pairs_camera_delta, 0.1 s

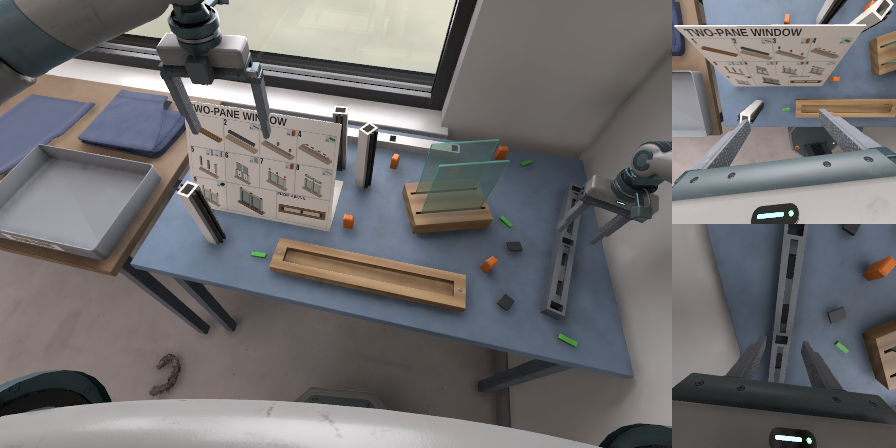R 620 21 844, -1 55 84, -87 -41 26, 66. L -203 -185 636, 0 54 84, 100 7 -4, 128. Base. Head 5 57. Camera 808, 0 -54 -84

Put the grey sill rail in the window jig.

R: position x=+7 y=+8 z=+17 rotation rx=+0.4 ry=-0.4 rz=-1.1 | L: position x=+0 y=+0 z=+0 | base forward=+0 left=+0 turn_left=+0.0
